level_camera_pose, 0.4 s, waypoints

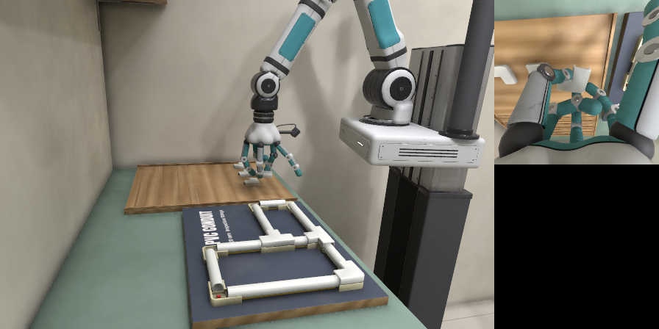R 51 303 959, 0 100 1, -70 1 -71, 30, tips 0 -23 147, 111 -36 130, 13 19 147, -14 19 147, 20 6 93. Base. Camera 387, 1 28 96, 100 -3 0
R513576490500600501430501429030t500500500i500500500m500500500r500500500l500500500 B500500500

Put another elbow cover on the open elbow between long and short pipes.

R510576473500600500401500487015t500507497i501500499m494495497r506493496
